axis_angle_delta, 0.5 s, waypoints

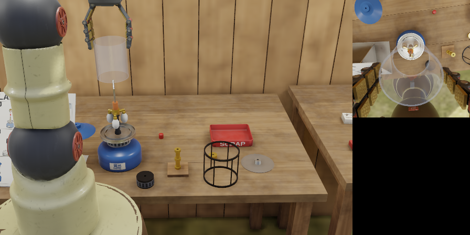R 596 -18 424, 0 0 -100, -4 -100 0, 99. Base. Camera -600 -268 825, 88 4 -48, 4 -100 -1

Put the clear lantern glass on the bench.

position: 7.4 -10.7 -0.8; gripper: 9.2
